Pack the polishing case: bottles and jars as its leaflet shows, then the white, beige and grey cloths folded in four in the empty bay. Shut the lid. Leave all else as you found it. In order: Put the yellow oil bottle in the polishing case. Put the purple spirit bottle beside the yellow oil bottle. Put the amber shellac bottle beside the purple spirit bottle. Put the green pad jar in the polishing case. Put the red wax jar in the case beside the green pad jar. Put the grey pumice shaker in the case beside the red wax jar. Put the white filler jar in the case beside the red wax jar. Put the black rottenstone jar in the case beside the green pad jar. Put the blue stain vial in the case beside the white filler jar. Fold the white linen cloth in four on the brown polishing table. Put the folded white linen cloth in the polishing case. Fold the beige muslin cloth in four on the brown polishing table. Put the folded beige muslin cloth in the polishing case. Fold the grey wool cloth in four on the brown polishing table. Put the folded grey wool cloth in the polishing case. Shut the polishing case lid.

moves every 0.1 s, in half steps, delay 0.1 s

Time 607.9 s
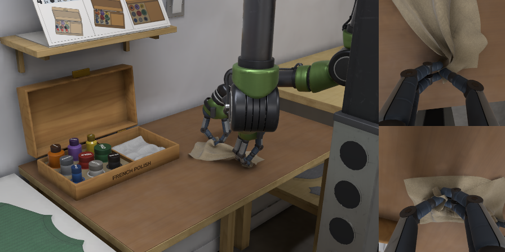C523 R527673620502600499595498468000t500495641i512506644m488506644e615593573 L550674589493598516583497555000t500504642i512493644m488495644e538593488

R488508516
R486506517
R489506514
R490504510t500514493i500488495m500488495
R493502504t500500501i500499500m500500499
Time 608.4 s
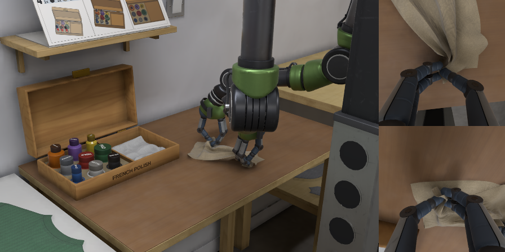C523 R524675623502600499595498468000t500495641i512507644m488506644e611592576 L550674589493598516583497555000t500504642i512493644m488495644e538593488

R493498502t500490504i500507502m500508502
R494500500t500487504i500509502m500510502
R496500502t500485503i500512502m500513502
R496500502t500494501i500506501m500506501
R493500502t500494500i500507500m500506500
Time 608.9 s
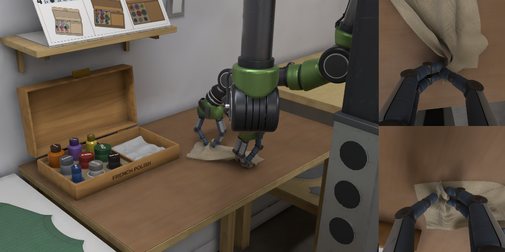C523 R523675624502600499595498468018t500482646i512516647m488517646e609592577 L550674589493598516583497555000t500504642i512493644m488495644e538593488

R493498502i500504500
R493498502t500494500i500506500m500506500
R494498500t500497500i500504500m500504500
R494500500t500494500i500506500m500507500
R494500500t500496500i500504500m500504500
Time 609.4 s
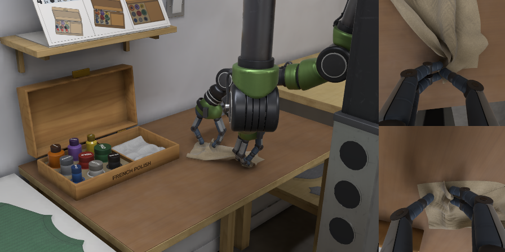C523 R521675625502600499595498468031t500476646i512523647m488523646e607592578 L550674589493598516583497555000t500504642i512493644m488495644e538593488

R493500502t500493500i500507500m500507500
hold
R493500502
R494496500
R494476500
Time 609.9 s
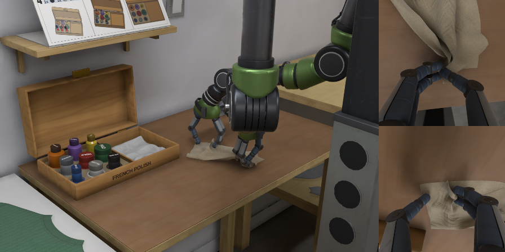C523 R520675625502600499595498468046t500468646i512531647m488531647e606591578 L550674589493598516583497555000t500504642i512493644m488495644e538593488

R496456496500498500500
R494452492500486500500
R494462486500472500500i500499500
R495474482500462500500
R495480479500458500500
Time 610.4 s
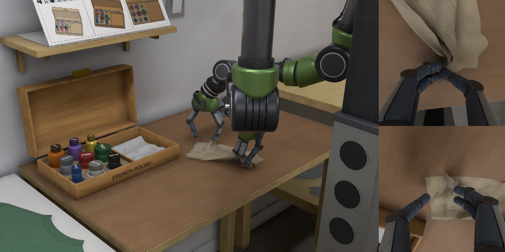C523 R518668624502600499597498477046t500468646i512531647m488531647e607591578 L550674589493598516583497555000t500504642i512493644m488495644e538593488

R494482478500456500500m500499500
R492482476500456500500t500501500i500499500
R492482476500456500500
R492484476500460500500
R494488483500472500500
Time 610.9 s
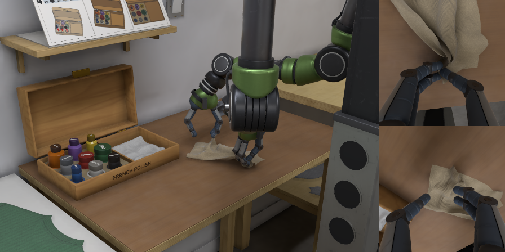C523 R517664620502600500600498508045t500469646i512530647m488530647e606591578 L550674589493598516583497555000t500504642i512493644m488495644e538593488

hold
R500496497500494500500
hold
hold
hold
R498502493500486500500
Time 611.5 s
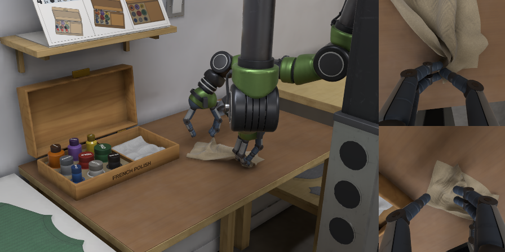C523 R516663618502600500598498518044t500469646i512530647m488530647e606591578 L550674589493598516583497555000t500504642i512493644m488495644e538593488

R497504486501472499500t500501500m500499500
R494506480501460499500
R495506479501456499500i500499500
R495508479501454499500
R494506480501454499500t500501500
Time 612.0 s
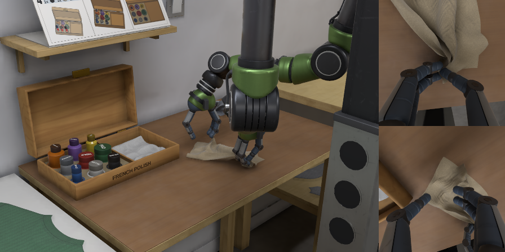C523 R515664616503600502593497536043t500469646i512530647m488530647e604591579 L550674589493598516583497555000t500504642i512493644m488495644e538593488

R494506480501454499500m500499500
R492506479501456499500
R495508479501456499500
R492506479501454499500t500501500i500499500
R492506479501454499500m500499500
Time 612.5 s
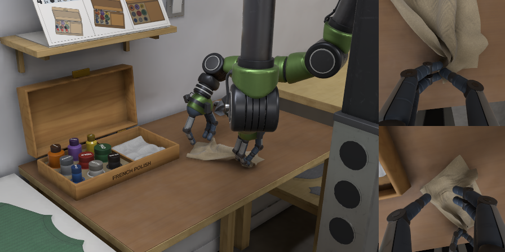C523 R513666612503600504576495564042t500470646i512529647m488529647e599590581 L550674589493598516583497555000t500504642i512493644m488495644e538593488

R494506480501454499500
R494508480501456499500
R494508480501456499500
R495510482500456497500
R495514482501456499500i500499500
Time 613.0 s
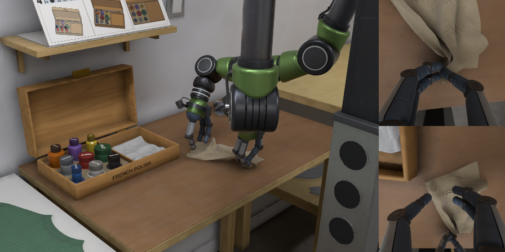C523 R512668608502600506551494586040t500471646i512528647m488528647e594588583 L550674589493598516583497555000t500504642i512493644m488495644e538593488

R497526486501468499500
R498538487
R500540492
R500534494
R500520497500500500500
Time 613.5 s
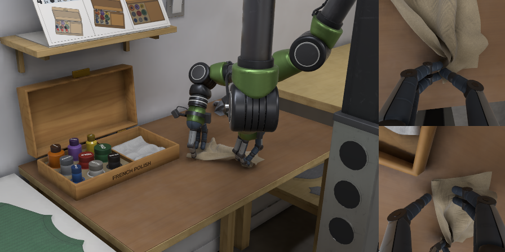C523 R511674605502600507532492594040t500471646i512527647m488528647e589586584 L550674589493598516583497555000t500504642i512493644m488495644e538593488

hold
Rt500501500i500498500m500499500 L501500499
R503506503t500507499i500493499m500494499
Rt500514496i500488497m500489497
Rt500518494i500487496m500486496
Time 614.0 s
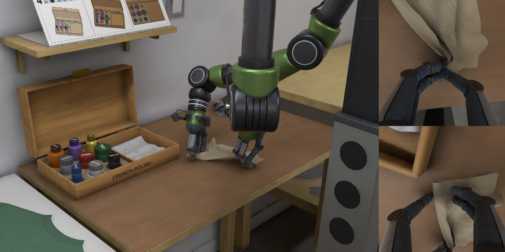C523 R510676605502600506532493595036t500473645i512525647m488527646e587585585 L550674588493598516583497555000t500504642i512493644m488495644e538593488

Rt500515495i500489496m500488497
R504498501t500504500i500496500m500496500
Rt500500502i500497501m500498501
R504496501t500498503i500499502
Rt500503500i500496500m500496500
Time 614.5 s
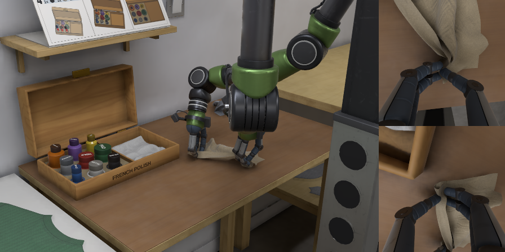C523 R511676605502600507532493594007t500489641i512513644m488514644e587585585 L550674588493598516583497555000t500504642i512493644m488495644e538593488

R501498501t500502500m500497500
R501498501t500507498i500494498m500494499
R503498503t500505498
R503496503t500510496i500491497m500492498
Rt500510496i500491497m500492497
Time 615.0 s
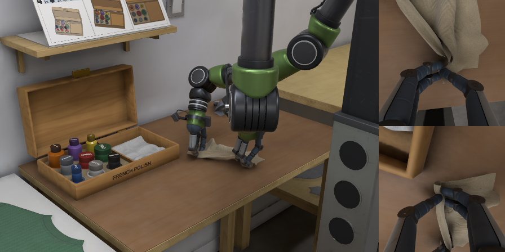C523 R511676606502600507532493594000t500493641i512508644m488509644e587585585 L550674588493598516583497555000t500504642i512493644m488495644e538593488

R501498501t500517491i500486494m500486494
R501498501i500486494
R503498503t500518489i500484492m500484492
Rt500519489m500483492
hold
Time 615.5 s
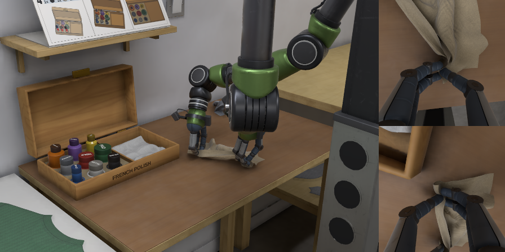C523 R511676607502600507532493594000t500495641i512506644m488508644e588585585 L550674588493598516583497555000t500504642i512493644m488495644e538593488

R503500500i500484492
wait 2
R504486504497504500500 L503488500500496500500
R507472510494510503500 L504476501499494501500
R512458514492514503500 L507466504499492504500
R516452518490516505500 L509460505497492506500
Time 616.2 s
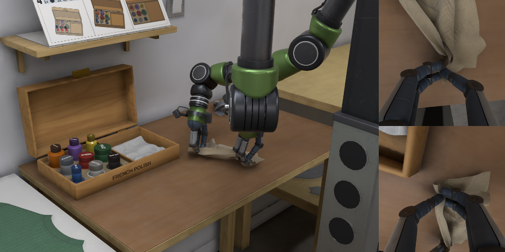C523 R512673608502600505535495593000t500495641i512506644m488508644e589586585 L550672589492599515582498557000t500504642i512493644m488495644e538593487

R516450521493518504500 L510458507497492506500
R521452525496520504500 L512458508496494504500
R521454528499520504500 L516460509497496503500
R525458529500520503500 L517460511
R525460532502520504500 L519462512499498501500
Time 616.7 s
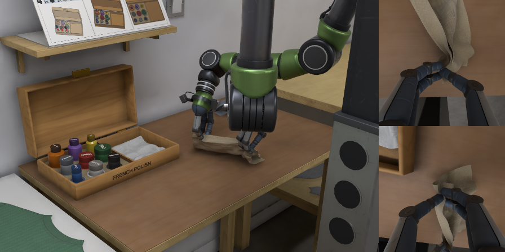C523 R515663613499600501548500588000t500495641i512506644m488507644e596588584 L552663590488598513580502560000t500504642i512493644m488495644e537593488

R528462532503522503500 L517462514499498501500
R526462533504522504500 L519464515
R529464533504522504500 L520464514499498501500
R529466533504522504500 L522466515499498501500
R531466534503522503500 L523466516
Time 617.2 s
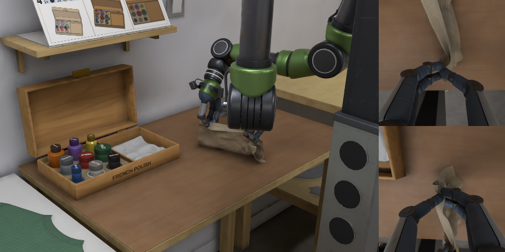C523 R521656620496600503561499579000t500495641i512506644m488507644e603590582 L556656593487598512579503561000t500504642i512493644m488495644e537593490

R531468534503520503500 L523468516499500501500
R532470536503518503500 L523472516
R534472534501514501500 L525474518497500503500
R535474536501514501500 L526474519
R535476536501514501500 L526476519
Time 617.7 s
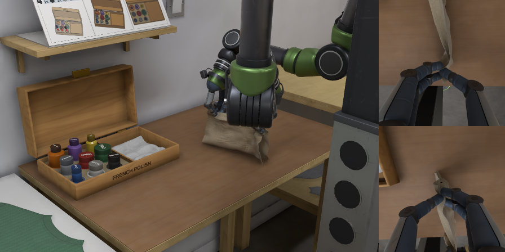C523 R527649628495600506571500571000t500495641i512506644m488507644e608591581 L560650597486598511579505562000t500504642i512493644m488495644e538593495

R538478536501514501500 L526476519499502501500
R538478536500514503500 L526478519497502500500
R536478534500512503500 L526478519
R532480530500512500500 L525480518499500501500
R528482526500510500500 L520484514499500501500
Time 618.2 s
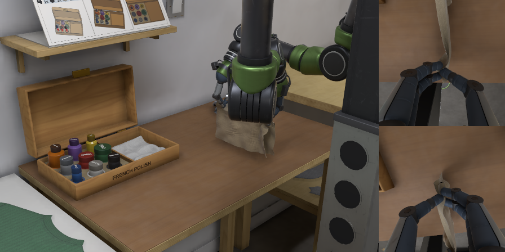C523 R535645635494600506577501563000t500495641i512506644m488507644e611592580 L566645602485599509579506561000t500505642i512493644m488495644e539593502

L512490508
L506494503
R503498500
hold
hold
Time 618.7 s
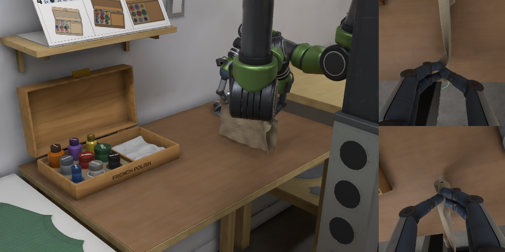C523 R538643638494600506580501561000t500495641i512506644m488507644e612592580 L568643603485598508579507561000t500505642i512493644m488495644e540593505

hold
hold
hold
hold
hold
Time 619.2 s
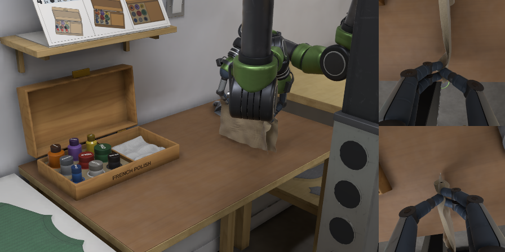C523 R538643638494600506580501561000t500495641i512506644m488507644e612592580 L568643603485598509579507561000t500505642i512493644m488495644e540593505

hold
hold
hold
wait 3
R501506496499500499500 L503510494
R503514494497500497500 L504522493
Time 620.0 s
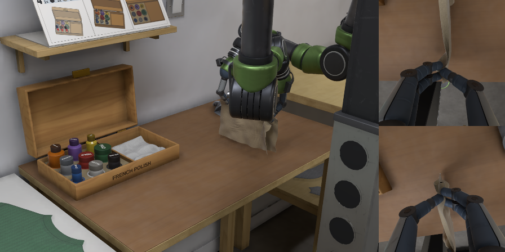C523 R538643638494600506580501561000t500495641i512506644m488507644e612592580 L568643603485598509579507561000t500505642i512493644m488495644e540593505

R503522491494500495500 L502532489
R500526489494500495500 L500536486
R494528486496500496500 L494536483
R488530483 L490534482
R482530481 L485532481499500499500
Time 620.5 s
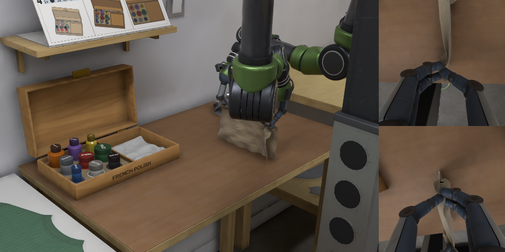C523 R538648637497600503580501561000t500495641i512506644m488507644e611592581 L568649602485598508579507561000t500505642i512493644m488495644e540593503

R481530479 L481530479
R478528479 L478528479
R478528479 L478528479500500497500
R478528479 L478528479
R478528479 L478528479498500496500
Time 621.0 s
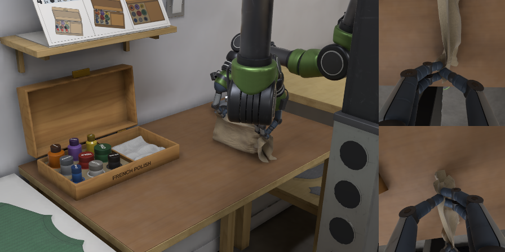C523 R534654633498600503580500561000t500495641i512506644m488507644e610592581 L564656598486599508579507561000t500505642i512493644m488495644e538593499

R478528479 L478526479
R478528479 L478526479497500497500
R478528479 L478526479497500497500
R477526478 L477526478497500497500
R477526478 L477526478498500496500
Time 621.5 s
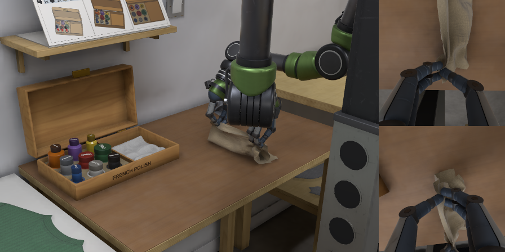C523 R529661629498600503580500561000t500495641i512506644m488507644e608591581 L559662594488599506579506561000t500505642i512493644m488495644e538593496

R477526478 L477524478498500496500
R477526478 L477524478498500496500
R477526478 L477524478498500496500
R477526478 L477524478
R477526478 L477524478497500497500
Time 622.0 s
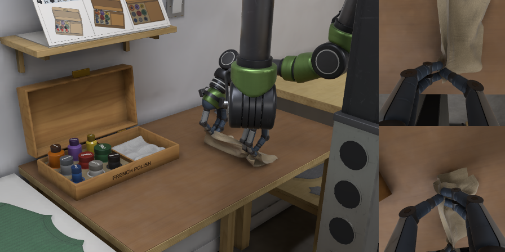C523 R524666625498600503580500561000t500495641i512506644m488507644e605591582 L554667590491600505580504560000t500505642i512493644m488495644e538593492

R477526478 L477524478497500497500
R477526478 L477524478497500494500
R480522481 L478522479
R484520482t500517490i500485493m500485493 L481518482498500496500
R488512486t500514493i500488495m500488495 L487512488t500486493i500513495m500511495
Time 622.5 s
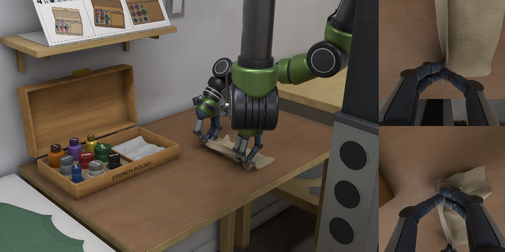C523 R519672621498600503580500561000t500495641i512506644m488507644e602590583 L549672585495600503580502560000t500505642i512493644m488495644e538593490

R493506490t500512494i500490496m500490496 L491506492t500499500i500501500m500499500
R496500493t500507497i500494498m500494498 L496502493t500510503i500493502m500492502
R497498494t500496502i500503501m500503501 L497500494t500512503i500491502m500490502
R496498496t500488504i500510502m500509502 L497498494t500514503i500488502m500489502
R496498496t500488504i500510502m500509502 L496498496t500507502i500494501m500494501
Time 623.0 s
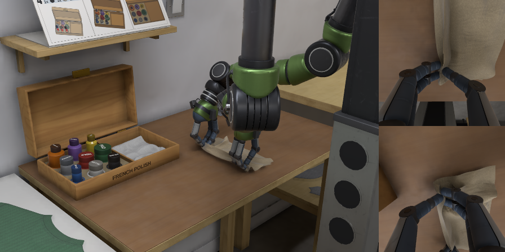C523 R517674619498600503580500561000t500494642i512507644m488508644e601590583 L547674584496600503580502560006t500512644i512489646m488489646e538593489

R497500494t500487503i500512502m500511502 L496498496t500506500i500494500m500494500
R497500494t500495501i500505501m500505501 L496498496t500504500i500496500m500496500
Rt500493500i500507500m500508500 Lt500505500i500494500m500494500
R498498496t500497500i500503500m500504500 L498500496t500504500i500496500
R498498496t500493500i500507500m500507500 L498500496t500506500i500494500m500494500
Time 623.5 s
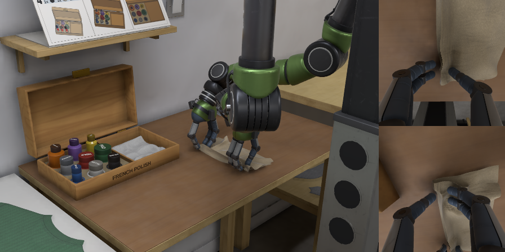C523 R516674618498600503580500561023t500479646i512519647m488519647e600589583 L546674583496600503580502560026t500522645i512479647m488479646e539593488

R497498494 L497500494
R497498494 L497498494
R497498494t500498500i500503500m500503500 L497496494t500502500i500498500m500498500
R498490496 L498490496t500501500
R498482496t500498500i500502500 L498482496t500501500i500499500m500499500
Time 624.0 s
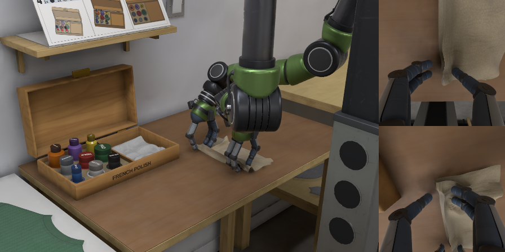C523 R515674617498600503580500561037t500472646i512526647m488526647e600589583 L545674582495600503580502560038t500528645i512473647m488473647e539593488

R500472497 L500474497m500499500
R500468497m500501500 L500468497t500501500i500499500m500499500
R500466497 L498466496m500499500
R499464499i500501500m500501500 L498466496t500501500i500499500m500499500
R499468499 L500468497
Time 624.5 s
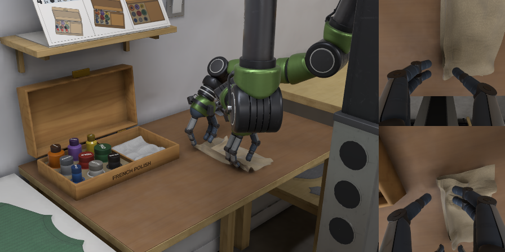C523 R515669617497600503580500561041t500471646i512528647m488528647e601590582 L545669582495600503580502560040t500529645i512472647m488472647e539593486

R499472499 L500474500
L500482500
R500490497
hold
hold
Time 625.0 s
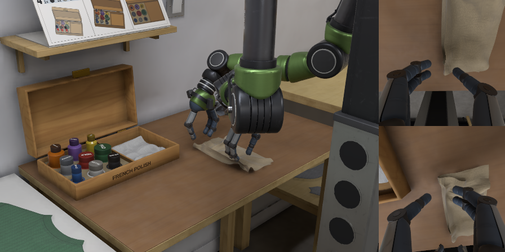C523 R514664617497600503580500561041t500470646i512529647m488529647e602590581 L544664582495600503580502560041t500530645i512472647m488471647e539592485

hold
R516500504497500503500
R527500509495498506500
R541502514490498507500
R547502517489498509500
R550502520488498510500
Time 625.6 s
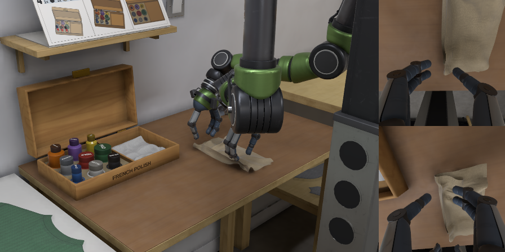C523 R518664618495600500579504561041t500470646i512529647m488529647e604591581 L544664582496600503580502560041t500530645i512472647m488471647e539592485

R552502518488496510500i500499500m500499500
R550502520489496512500
R550504520489496512500
R546508521489498509500
R540514524490498507500
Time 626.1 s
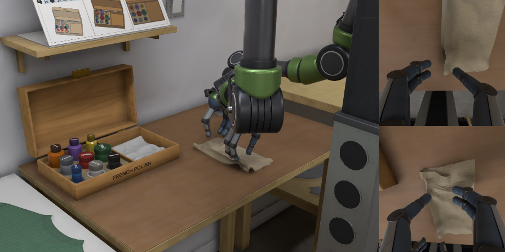C523 R528665622487599491577516562041t500470646i512528647m488528647e610592581 L544664582495600503580502560041t500530645i512472647m488471647e539592485

R523520525
R511524524
R498524520
R493524516
R490520513
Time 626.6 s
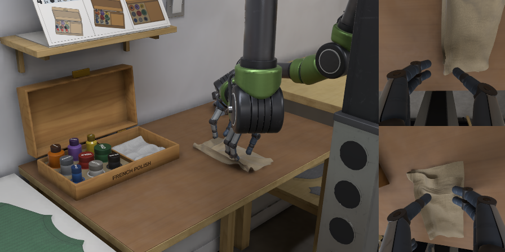C523 R532669627484598486576521562041t500470646i512528647m488528647e609591584 L544664582495600503580502560041t500530645i512472647m488471647e539592485

R492518512
R489514514
R488510516
R486506517
R485502519
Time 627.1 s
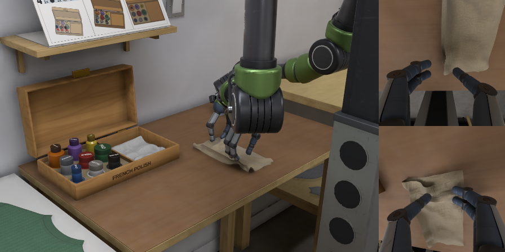C523 R530673630484598486576521562040t500470646i512528647m488528647e605590588 L544664582495600503580502560041t500530645i512472647m488471647e539592485

R484500517
R484496517
R488490513
R492480509
R496476504
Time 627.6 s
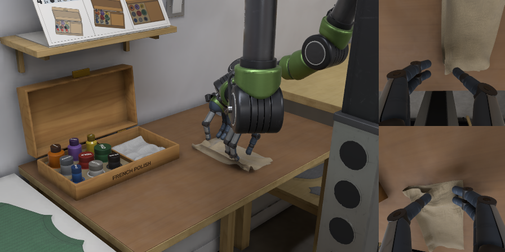C523 R527673634484598487576521562040t500470646i512528647m488528647e601588593 L544664582495600503580502560041t500530645i512472647m488471647e539592485

R497474503
R497474503
R497474503
R497472503
R499474501
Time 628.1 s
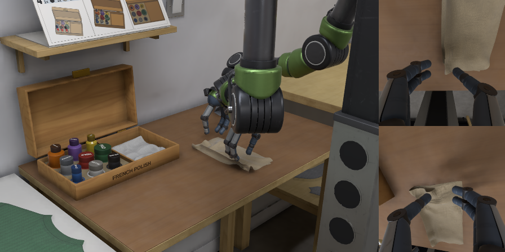C523 R526668635484598487576521562040t500470646i512528647m488528647e602588592 L544664582495600503580502560041t500530645i512472647m488471647e539592485

R499480501
hold
hold
hold
hold
hold
